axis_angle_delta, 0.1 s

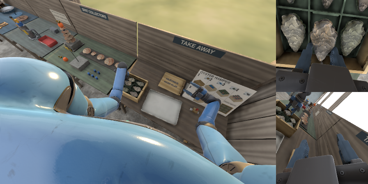R 592 -205 241, 22 97 11, 50 -21 84, 66. L 534 342 85, 1 0 -100, -98 20 -1, 42. Base. Camera 90 24 878, 43 17 -89, 38 -93 0

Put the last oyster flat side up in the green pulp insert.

right position: 0.0 0.0 0.0
left position: 0.0 0.0 -2.2; rotation: 0.09 -1.00 -0.01 0.2; gripper: 3.3
base: 0.0 0.0 0.0
